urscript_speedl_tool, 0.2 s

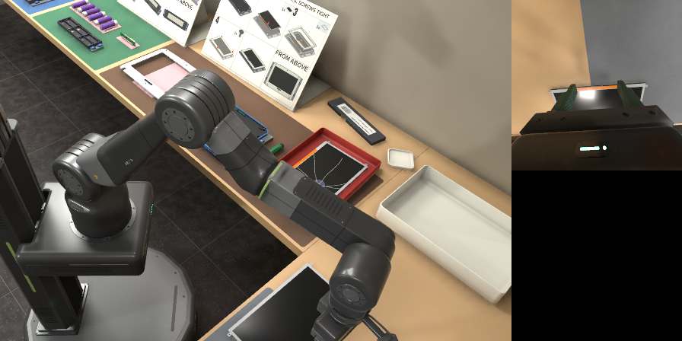R 191 843 378, 0 100 0, -72 0 -69, 77. Base. Camera 900, 4 72 69, 100 -5 0

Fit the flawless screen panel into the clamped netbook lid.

speedl(in_tool([-0.004, -0.005, 0.060, 0.00, 0.00, 0.00]), a=5)
rq_move(1)
set_base([0.000, 0.000, 0.00])
